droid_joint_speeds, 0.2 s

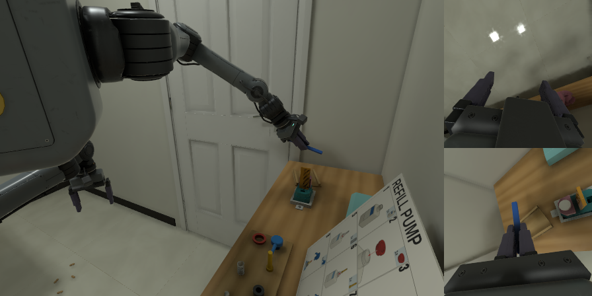R joints 99 22 120 101 16 -9 129, 201 -793 172, -15 -64 -76, -43 73 -53, 12. L joints 9 -4 -41 94 11 -103 30, 392 -24 31, 0 0 -100, 0 -100 0, 94. Torso joints 475. Base. Camera -414 -210 479, 87 -34 -36, -39 -92 -5

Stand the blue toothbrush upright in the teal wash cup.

[0.43, 0.07, -0.14, 0.48, 0.13, -0.44, 0.23, 0.92, 0.00, 0.00, 0.00, 0.00, 0.00, 0.00, 0.00, 0.00, 0.000, 0.000, 0.000, 0.00]
